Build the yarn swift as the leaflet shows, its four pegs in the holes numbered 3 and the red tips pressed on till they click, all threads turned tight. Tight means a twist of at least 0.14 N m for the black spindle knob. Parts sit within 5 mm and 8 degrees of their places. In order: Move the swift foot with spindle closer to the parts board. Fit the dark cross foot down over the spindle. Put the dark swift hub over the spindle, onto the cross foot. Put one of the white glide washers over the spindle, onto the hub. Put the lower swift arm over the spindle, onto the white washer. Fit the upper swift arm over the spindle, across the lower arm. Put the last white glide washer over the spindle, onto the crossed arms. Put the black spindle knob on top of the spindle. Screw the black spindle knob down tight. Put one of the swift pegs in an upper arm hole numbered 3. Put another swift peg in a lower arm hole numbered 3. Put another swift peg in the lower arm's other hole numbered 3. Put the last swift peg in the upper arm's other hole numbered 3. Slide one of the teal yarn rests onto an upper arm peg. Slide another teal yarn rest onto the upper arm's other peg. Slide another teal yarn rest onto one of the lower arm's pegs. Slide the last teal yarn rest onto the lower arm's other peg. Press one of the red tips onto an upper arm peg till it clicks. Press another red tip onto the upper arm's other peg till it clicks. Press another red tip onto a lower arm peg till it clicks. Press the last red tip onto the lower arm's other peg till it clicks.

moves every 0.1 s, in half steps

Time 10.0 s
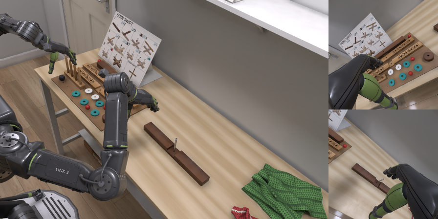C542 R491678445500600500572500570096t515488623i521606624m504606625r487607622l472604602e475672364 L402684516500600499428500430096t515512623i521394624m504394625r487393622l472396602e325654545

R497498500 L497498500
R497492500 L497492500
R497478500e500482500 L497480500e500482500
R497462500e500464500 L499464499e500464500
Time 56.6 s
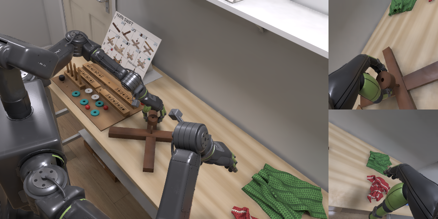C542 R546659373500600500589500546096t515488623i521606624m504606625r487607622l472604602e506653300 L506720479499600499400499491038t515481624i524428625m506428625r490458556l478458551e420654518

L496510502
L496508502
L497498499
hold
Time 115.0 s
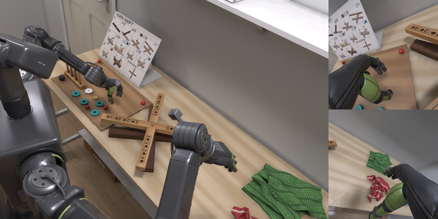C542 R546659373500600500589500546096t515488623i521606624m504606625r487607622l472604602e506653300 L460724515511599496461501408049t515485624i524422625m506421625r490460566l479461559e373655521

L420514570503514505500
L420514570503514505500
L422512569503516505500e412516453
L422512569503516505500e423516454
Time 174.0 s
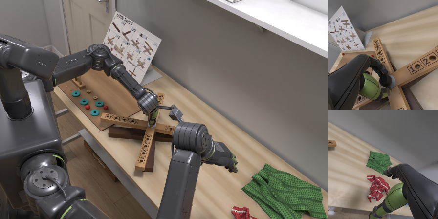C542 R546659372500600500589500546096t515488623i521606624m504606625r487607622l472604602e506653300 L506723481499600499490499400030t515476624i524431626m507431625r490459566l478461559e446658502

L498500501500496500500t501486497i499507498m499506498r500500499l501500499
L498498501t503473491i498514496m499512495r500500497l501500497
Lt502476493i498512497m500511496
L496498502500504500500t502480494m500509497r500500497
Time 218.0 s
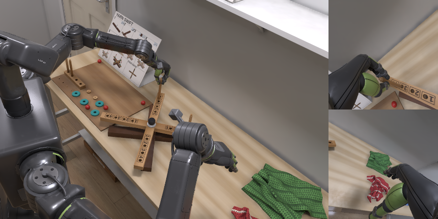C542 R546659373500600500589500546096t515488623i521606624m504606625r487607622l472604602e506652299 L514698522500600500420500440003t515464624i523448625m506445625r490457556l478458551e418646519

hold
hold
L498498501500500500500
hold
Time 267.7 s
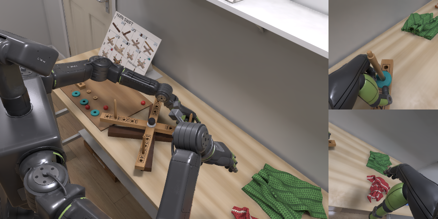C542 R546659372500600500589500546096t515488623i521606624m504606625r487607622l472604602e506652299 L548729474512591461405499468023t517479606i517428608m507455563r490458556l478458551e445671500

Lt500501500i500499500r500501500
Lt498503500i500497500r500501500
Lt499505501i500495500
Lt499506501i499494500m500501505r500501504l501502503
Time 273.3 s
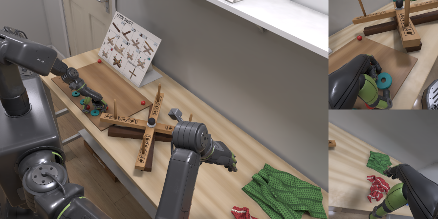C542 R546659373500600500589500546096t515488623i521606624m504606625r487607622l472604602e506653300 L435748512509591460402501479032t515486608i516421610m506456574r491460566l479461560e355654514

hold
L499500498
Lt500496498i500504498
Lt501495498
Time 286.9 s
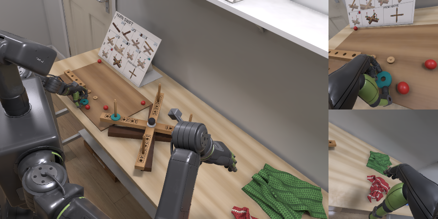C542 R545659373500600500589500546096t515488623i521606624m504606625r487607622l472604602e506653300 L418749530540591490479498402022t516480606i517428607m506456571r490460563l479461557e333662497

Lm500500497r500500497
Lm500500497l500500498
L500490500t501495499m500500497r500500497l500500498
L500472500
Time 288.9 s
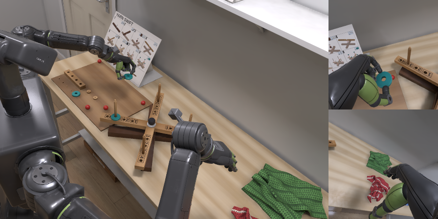C542 R546659373500600500589500546096t515488623i521606624m504606625r487607622l472604602e506653300 L477699526530591473435499424023t517479607i517428608m506455563r490458556l478459551e370654520

L605498489502526499500e602506521
L608496490501524497500e605508513
L601500489499520498500e606508506
L592498490502518499500
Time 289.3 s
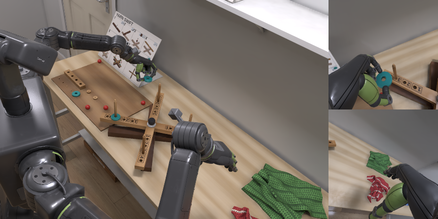C542 R546659373500600500589500546096t515488623i521606624m504606625r487607622l472604602e506652299 L498699524526591468423500436023t517479607i517428608m506455563r490458556l478459551e392656523

L575498491502516499500
L555498494502512499500
L530498497501506497500
L508496498499502498500
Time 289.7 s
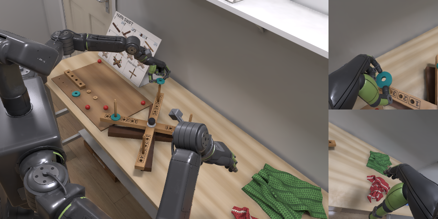C542 R546659373500600500589500546096t515488623i521606624m504606625r487607622l472604602e506652299 L513699523522592466416500445023t517479607i517428608m506455563r490458556l478459551e406657522

hold
hold
hold
L500500500
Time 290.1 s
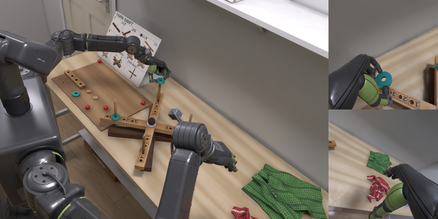C542 R546659373500600500589500546096t515488623i521606624m504606625r487607622l472604602e506652299 L513698523523591466416500445023t517479607i517428608m506455563r490458556l478459551e406657522

L500500500502500499500
L497502499505500502500
L497506497510500502500
L498508496
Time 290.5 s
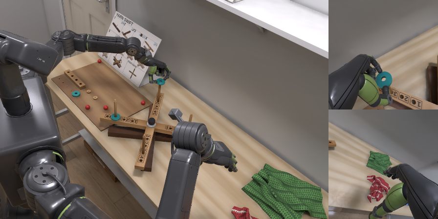C542 R546659373500600500589500546096t515488623i521606624m504606625r487607622l472604602e506652299 L513700523522593470416502445023t517479607i517428608m506455563r490458556l478459551e406657522

L497508499503500501500
L497510499
L497510499
L497510499
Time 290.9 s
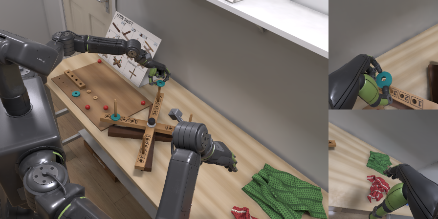C542 R546659373500600500589500546096t515488623i521606624m504606625r487607622l472604602e506652299 L513702523521593470416502445023t517479607i517428608m506455563r490458556l478459551e406657522

L497510499
L499510498
L499508498
L497508499
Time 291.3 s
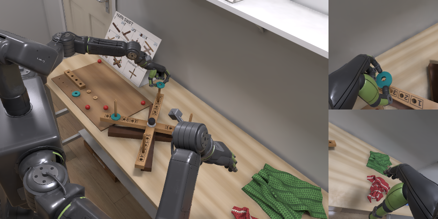C542 R546659373500600500589500546096t515488623i521606624m504606625r487607622l472604602e506652299 L513705523521593470416502445023t517479607i517428608m506455563r490458556l478459551e406658522

L497510499
L497510499
hold
hold
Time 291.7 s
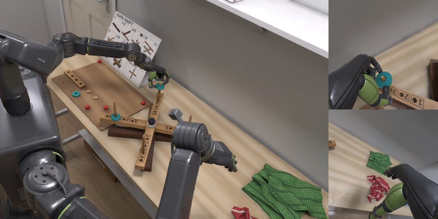C542 R546659373500600500589500546096t515488623i521606624m504606625r487607622l472604602e506652299 L513707523521593470416502445023t517479607i517428608m506455563r490458556l478459551e406659522

hold
hold
hold
L497496499
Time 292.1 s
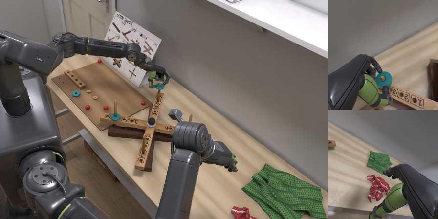C542 R546659373500600500589500546096t515488623i521606624m504606625r487607622l472604602e506652299 L513707523521593470416502445023t517479607i517428608m506455563r490458556l478459551e406659522

hold
hold
hold
hold
L497508499
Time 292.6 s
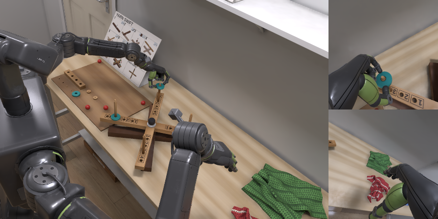C542 R546659373500600500589500546096t515488623i521606624m504606625r487607622l472604602e506652299 L513706523521593470416502445023t517479607i517428608m506455563r490458556l478459551e406659522

L497520499
L497532499
L497538499
L497546499e505512497
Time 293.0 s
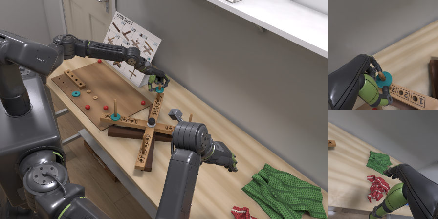C542 R546659373500600500589500546096t515488623i521606624m504606625r487607622l472604602e506652299 L513713523521593470416502445023t517479607i517428608m506455563r490458556l478459551e406662522

L497548499
L499548498
L497546499
L498538501
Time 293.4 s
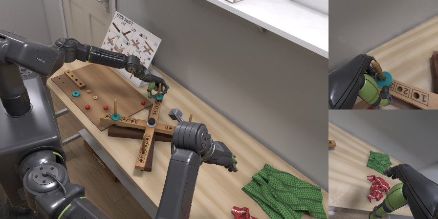C542 R546659373500600500589500546096t515488623i521606624m504606625r487607622l472604602e506652299 L513724523521593470416501445023t517479607i517428608m506455563r490458556l478459551e407665521

L498528501
L499520498
L499512498t499496499i500504499r500499499
L497506499t500499500i500501500r500499500
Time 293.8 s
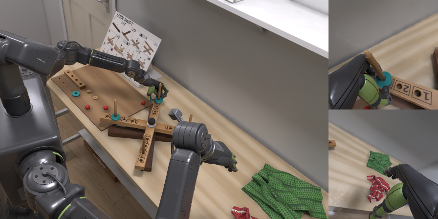C542 R546659373500600500589500546096t515488623i521606624m504606625r487607622l472604602e506652299 L513729523521593470416502445023t517479607i517428608m506455563r490458556l478459551e408667520

Lt500501500i500499500r500501500
L497498499t500504500i500497500r500501500
L497498499500502500500t498505501i499494500
Lt499505501i499493500m500501505r500500503l500500503
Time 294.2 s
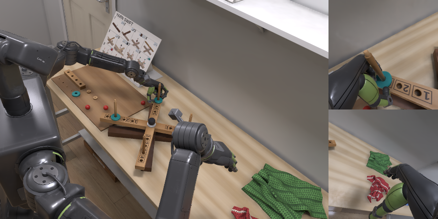C542 R546659373500600500589500546096t515488623i521606624m504606625r487607622l472604602e506652299 L513729523521593470416502446027t517482607i517425608m506455563r490458556l478459551e408668520

Lt499502500i499496500m500501506r500501504l500501503
Lm500500506r500501508l501502506
Lm500500506
Lm500500505l500500503
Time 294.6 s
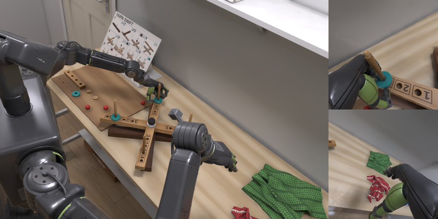C542 R546659373500600500589500546096t515488623i521606624m504606625r487607622l472604602e506652299 L513729523521593470416502446031t516484607i516421608m506456570r490460563l479461557e408668520

Lm500501504r500500502l500500502
Ll500500502
Lm500500501r500500501
L498496501t500502502i500499502m500500501
L493486508
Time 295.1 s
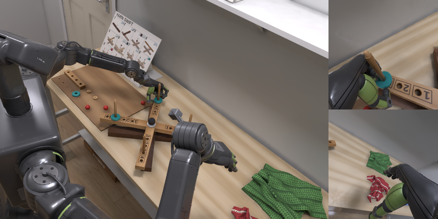C542 R546659373500600500589500546096t515488623i521606624m504606625r487607622l472604602e506652299 L513729523521593470416502446031t516485607i516421608m506457574r490460566l479461559e408668520

L483472521
L466460536
L449456541500498500500
L435468535500488500500
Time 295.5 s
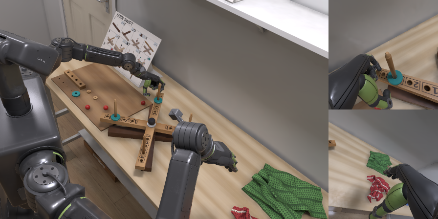C542 R546659373500600500589500546096t515488623i521606624m504606625r487607622l472604602e506652299 L506722530521593471416502445033t516486609i516420610m506457574r490459566l479461559e401664522

L423488525499476498500e428480507
L409506518499468498500e415482502
L398514514497466499500
L391518513497466499500
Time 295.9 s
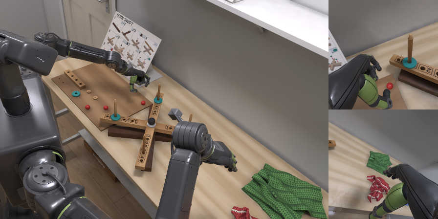C542 R546659373500600500589500546096t515488623i521606624m504606625r487607622l472604602e506652299 L488723534528593475430502429033t516486609i516420610m506457574r490459566l479461559e383661523

L394516514499466498500
L394514514500466500500
L393516512498466501500
L393516512497466499500
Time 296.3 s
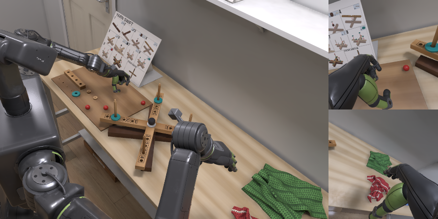C542 R545659373500600500589500546096t515488623i521606624m504606625r487607622l472604602e506652299 L465726537534592482450501413033t516486609i516420610m506457574r490459566l479461559e365656519

L393516512497466499500
L393516512499466498500
L393516512499466498500e444474471
L391516513497464499500
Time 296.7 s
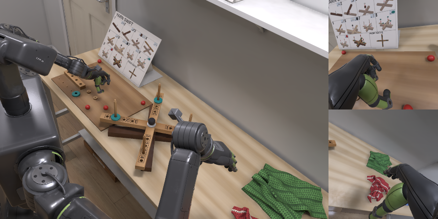C542 R546659373500600500589500546096t515488623i521606624m504606625r487607622l472604602e506652300 L442730541539592490474501403033t516486609i516420610m506457574r490459566l479461559e352649512

L393514512497464499500
L393516512500466500500
L395516511500468500500
L404514512498470501500
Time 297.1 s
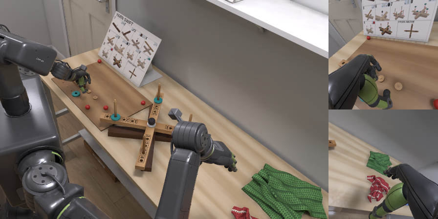C542 R545659373500600500589500546096t515488623i521606624m504606625r487607622l472604602e506652300 L419734544541591500500500400033t516486609i516420610m506457574r490459566l479461559e342644505

L414512509498472501500
L435510508500478500500
L458506504500486500500
L478502501
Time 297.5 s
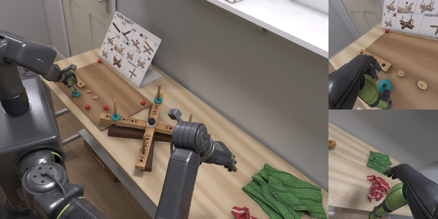C542 R545659373500600500589500546096t515488623i521606624m504606625r487607622l472604602e506652300 L404737546540591506517499401033t516486609i516420610m506457574r490459566l479461559e337642500

L494498501500498500500
L500498500
hold
L501500497
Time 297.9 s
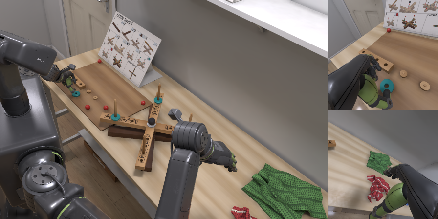C542 R545659373500600500589500546096t515488623i521606624m504606625r487607622l472604602e506652300 L404737546540591506518499402033t516486609i516420610m506457574r490459566l479461559e337642500

L502510499
L504522498e507516510
L502532499e510524513
L502538499
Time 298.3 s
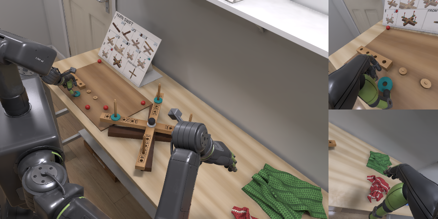C542 R545659373500600500589500546096t515488623i521606624m504606625r487607622l472604602e506652300 L404743546540591506518498402033t516486609i516420610m506457574r490459566l479461559e338645502

L499536498
L499530498
L499522498
L501514497
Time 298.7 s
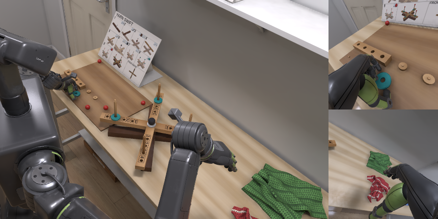C542 R545659373500600500589500546096t515488623i521606624m504606625r487607622l472604602e506652300 L404749546540591506518498402033t516486609i516420610m506457574r490459566l479461559e342648505

hold
hold
Lt500495498i500505498
hold
hold
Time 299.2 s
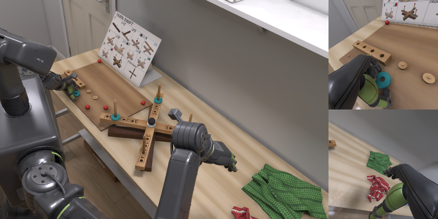C542 R545659373500600500589500546096t515488623i521606624m504606625r487607622l472604602e506652300 L404749546540591506518498402028t516483607i516424608m506457574r490459566l479461559e342648506

Lt501497499i501505499
Lt501496500i501505500
Lt500500499i500501500
Lt500498499i500501499m500500499r500500499l500500499
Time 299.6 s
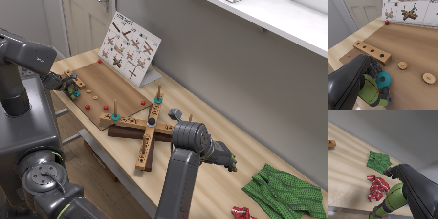C542 R545659373500600500589500546096t515488623i521606624m504606625r487607622l472604602e506652300 L404749546540591506518498402024t517481607i517427608m506457574r490459566l479461559e342648506

Lt499496499i500503498m500500497r500500497l501500497
Lt500496499
Lt500496499i500504499m500500497r500500497
Lt501495499i501505499m500500497r500500497l501500498
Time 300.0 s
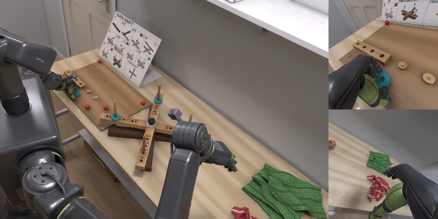C542 R545659373500600500589500546096t515488623i521606624m504606625r487607622l472604602e506652300 L404749546540591506518498402022t516480606i517428607m506457571r490460563l479461557e342648506

Lm500500497l500500498
Lm500500497r500500497l500500498
Lm500500497r500500497l500500498
Lm500500497l500499498
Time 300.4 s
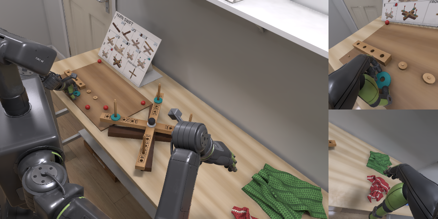C542 R545659373500600500589500546096t515488623i521606624m504606625r487607622l472604602e506652300 L404749546540591506518499402022t516479606i517428607m506457568r490460560l479460554e342648506

L500500500m500500497r500499497l500499498
hold
L502502499m500499498l500499498
hold
Lm500499498r499499499l500499499
hold
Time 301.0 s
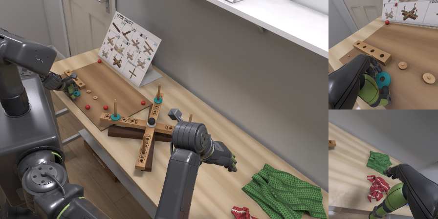C542 R545659373500600500589500546096t515488623i521606624m504606625r487607622l472604602e506652300 L404749546540591506518499402023t517479606i517428607m506455563r490458556l478459551e343649506

L502490499
L502472499
L505450496
L513428485500504500500
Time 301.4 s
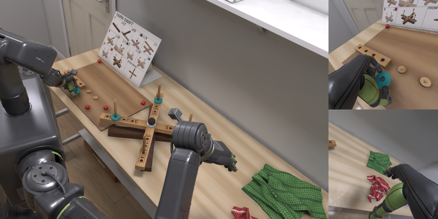C542 R545659373500600500589500546096t515488623i521606624m504606625r487607622l472604602e506652300 L405742545540591506518499402022t517479606i517428607m506455563r490458556l478458551e340646503

L528416474500510500500
L545414464500520500500
L556416459500528500500
L560418459500528500500
